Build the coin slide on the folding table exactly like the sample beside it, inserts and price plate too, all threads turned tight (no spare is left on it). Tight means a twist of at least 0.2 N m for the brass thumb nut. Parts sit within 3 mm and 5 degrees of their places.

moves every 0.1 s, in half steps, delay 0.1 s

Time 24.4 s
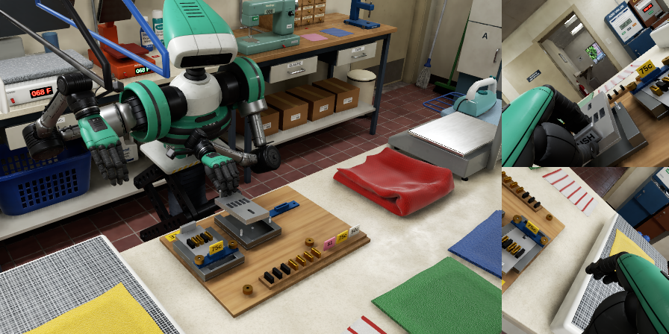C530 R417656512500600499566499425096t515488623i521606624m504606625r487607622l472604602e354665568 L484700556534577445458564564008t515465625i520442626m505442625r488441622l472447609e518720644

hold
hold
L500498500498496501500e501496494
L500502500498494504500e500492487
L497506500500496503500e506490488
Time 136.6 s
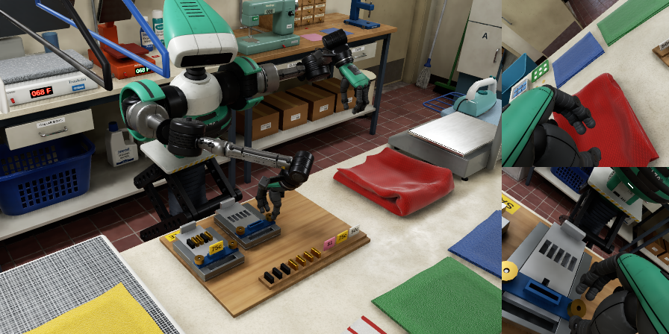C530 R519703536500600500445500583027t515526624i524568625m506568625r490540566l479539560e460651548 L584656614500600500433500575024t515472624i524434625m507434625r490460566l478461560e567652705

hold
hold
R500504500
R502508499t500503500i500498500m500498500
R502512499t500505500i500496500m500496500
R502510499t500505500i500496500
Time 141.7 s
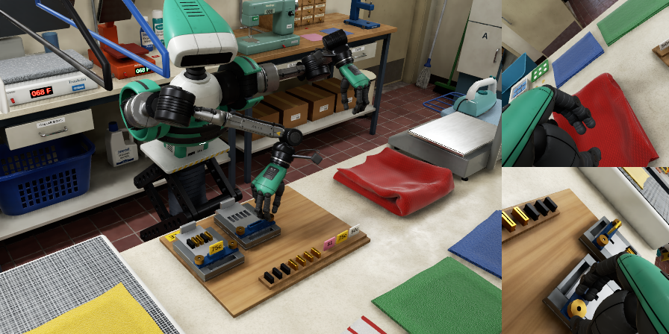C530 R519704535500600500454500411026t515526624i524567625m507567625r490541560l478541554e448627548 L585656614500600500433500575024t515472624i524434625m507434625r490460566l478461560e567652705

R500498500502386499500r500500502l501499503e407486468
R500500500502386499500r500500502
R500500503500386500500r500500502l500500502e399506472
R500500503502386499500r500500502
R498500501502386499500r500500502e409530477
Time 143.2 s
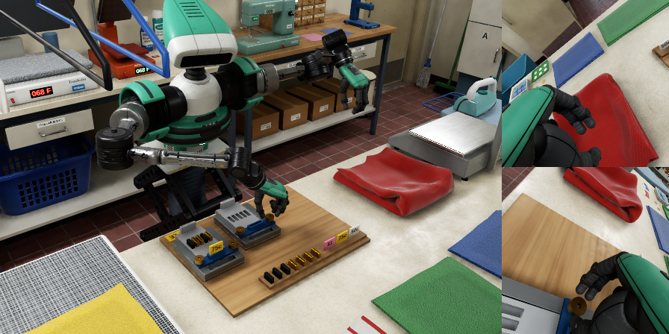C530 R519703535499600500579501561026t515526624i524568625m507568626r490541566l478539559e422655533 L584656613500600500433500575024t515472624i524434625m507434625r490460566l478461560e567652705

R500500500502384499500
R500500500500384500500e623496531
R500500500498384501500
R502496499498386501500e620484556
R500500500498402501500
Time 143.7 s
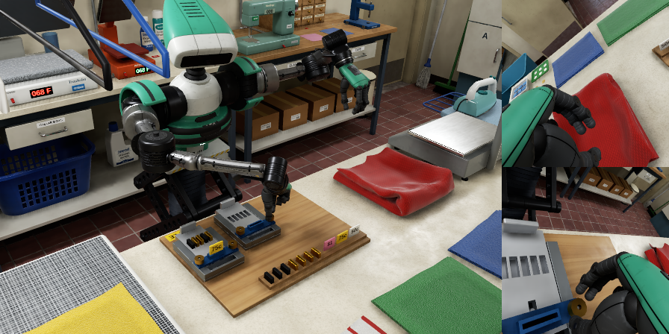C530 R519704536501600501490499600026t515526624i524568625m507568626r490541566l478539559e451656542 L584656613500600500433500575024t515472624i524434625m507434625r490460566l478461560e567652705

R500498500498422501500e572470547
R499498498497450502500
hold
R499500498498494501500
hold
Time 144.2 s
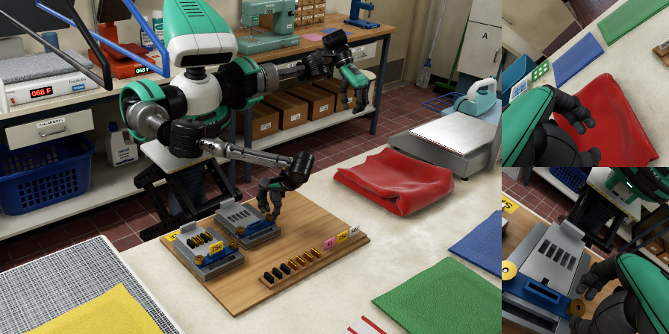C530 R519703536500600500445500583026t515526624i524568625m507568626r490541566l478539559e461652549 L585656614500600500433500575024t515472624i524434625m507434625r490460566l478461560e567651705

hold
R500504500
R500508500497500500500t500503500i500497500m500496500
R500510500t500505500i500495500m500494500
R500508500t500505500i500495500m500494500
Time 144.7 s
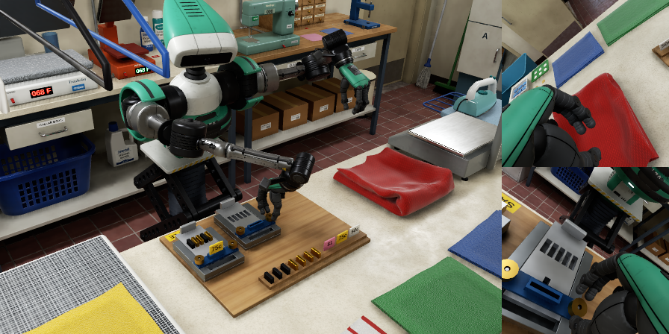C530 R519705535500600500444500583023t515528624i524566625m507565626r490541566l478539559e461652549 L585656614500600500433500575024t515472624i524434625m507434625r490460566l478461560e567651705

R500506500t500504500i500495500m500499499
R500506497500502500500t500499500i500495500
R500504497500506500500t500502499i500499500m499497499
R499502498500512500500t501508498i499497499m499493499r500500499
R500502500500530500500t501514496i498494497m499491497r500500497l501501498e478494484
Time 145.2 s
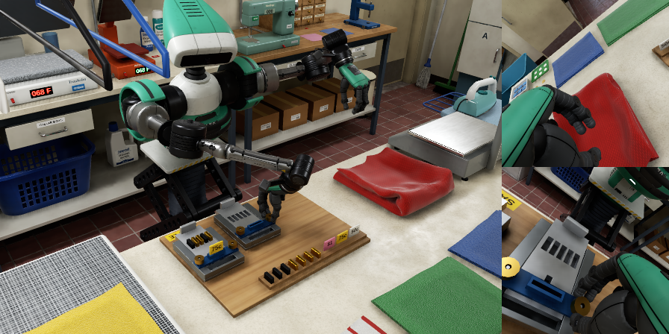C530 R519706535500600499446500584019t515529625i524562626m507565625r490541566l478539559e461653549 L584656614500600500433500575024t515472624i524434625m507434625r490460566l478461560e567651705

R500502500500552500500t501516495i498492497m500490496
R499502498500580500500r500500497l501501497
R499500498500602500500i499493498r500500497e398490450
R499502498500612500500l500500498
R498502501499616498500r500500497l500500498e378480461
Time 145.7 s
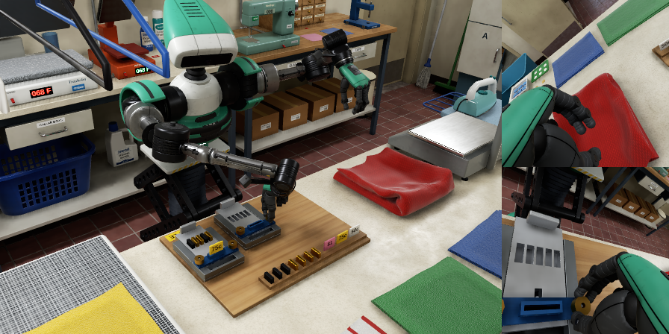C530 R519706535499600499506501600016t515532624i524561625m506564625r490541561l479540556e442651538 L584656614500600500433500575024t515472624i524434625m507434625r490460566l478461560e567652705

R498502501499616498500
R500502500500616497500r500501497l500501498e388468486
R500502500502612499500
R500502500500610500500r500501498l500501498
R501502502500598500500e457438516
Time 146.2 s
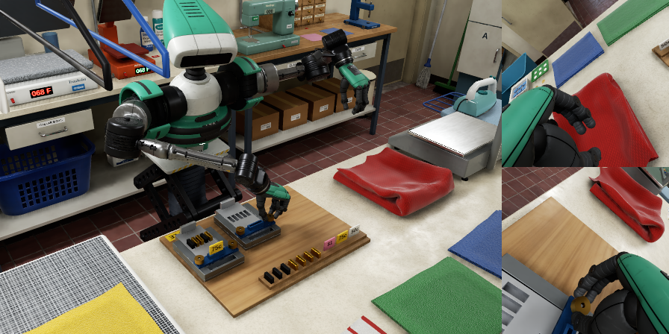C530 R519706535499600500587501549016t515531624i524561625m506563625r490542557l478541553e417642535 L584656614500600500433500575024t515472624i524434625m507434625r490460566l478461560e567652705

R501502502499586498500
R501502502500578500500r499501499l500501499
R500502500500574500500
R502502499500572500500e526436530
R502502499500572500500e524472514
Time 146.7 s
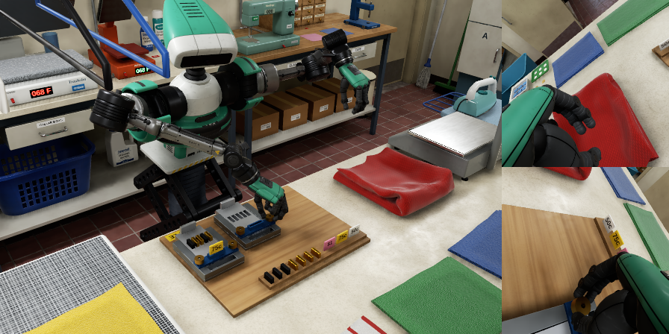C530 R519706536500600500598500480016t514531624i524560625m506563625r490543556l478542551e417624542 L584656614500600500433500575024t515472624i524434625m507434625r490460566l478461560e567652705

R502504499498580501500e525508496
R500504497498596501500e533534484
R500502497500608500500e553542484
R500502497500614500500
R500502497500616503500
